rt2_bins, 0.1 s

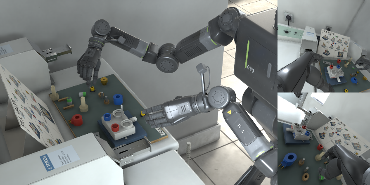R 515 -454 91, 19 20 -96, 72 63 27, 16, tips 15 25 124, 15 68 125, 6 44 74, -10 40 66, -22 39 60. L 429 -44 215, 7 -82 -57, -100 -8 0, 96, tips 15 12 123, 21 -106 124, 4 -106 125, -13 -107 122, -28 -104 102. Base. Camera 1008 991 1141, -35 -73 -59, -89 46 -3

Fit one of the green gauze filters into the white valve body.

0 128 126 126 120 122 136 213 128 128 128 128 128 128 128 128 128 128 128 128 128 128 128 128 128 128 128 128 128 0 128 128 128 128 128 128 128 128 128 128 128 128 128 128 128 128 128 128
